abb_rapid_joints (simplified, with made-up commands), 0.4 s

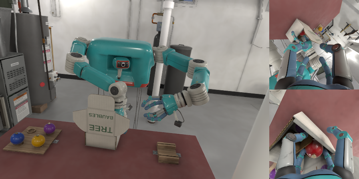R joints 86 7 -86 59 -97 75 -108, 500 40 66, 10 -2 -99, 99 -5 10, 62, tips 0 -31 123, 51 0 123, 0 44 123, -44 0 123. L joints 76 51 -74 56 -27 72 1, 578 182 232, -6 -87 -49, 100 -7 0, 46, tips 0 29 123, 29 0 123, 0 -30 123, -30 0 123. Torso joints 461. Base. Camera 1201 130 564, -93 -1 -36, -5 99 9
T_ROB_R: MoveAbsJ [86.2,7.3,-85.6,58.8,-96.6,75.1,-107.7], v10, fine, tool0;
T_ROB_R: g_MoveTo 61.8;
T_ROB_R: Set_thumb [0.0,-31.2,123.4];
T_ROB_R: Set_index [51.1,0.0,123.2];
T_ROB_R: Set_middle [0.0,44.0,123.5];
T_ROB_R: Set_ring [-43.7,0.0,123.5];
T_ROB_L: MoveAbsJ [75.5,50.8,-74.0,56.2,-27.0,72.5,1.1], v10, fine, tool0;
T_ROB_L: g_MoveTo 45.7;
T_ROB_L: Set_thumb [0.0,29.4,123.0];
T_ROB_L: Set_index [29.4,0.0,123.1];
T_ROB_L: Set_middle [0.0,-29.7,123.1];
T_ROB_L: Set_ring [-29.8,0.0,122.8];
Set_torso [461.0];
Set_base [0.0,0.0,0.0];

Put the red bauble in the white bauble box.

T_ROB_R: MoveAbsJ [85.5,5.8,-85.5,56.1,-96.2,74.7,-109.1], v30, fine, tool0;
T_ROB_R: g_MoveTo 46.8;
T_ROB_R: Set_index [50.8,0.0,123.2];
T_ROB_R: Set_middle [0.0,40.0,123.3];
T_ROB_R: Set_ring [-40.6,0.0,123.3];
T_ROB_L: g_MoveTo 45.8;
T_ROB_L: Set_thumb [0.0,29.5,123.0];
T_ROB_L: Set_index [29.7,0.0,123.2];
T_ROB_L: Set_middle [0.0,-30.3,122.9];
T_ROB_L: Set_ring [-30.1,0.0,122.9];
Set_base [0.1,0.0,0.0];
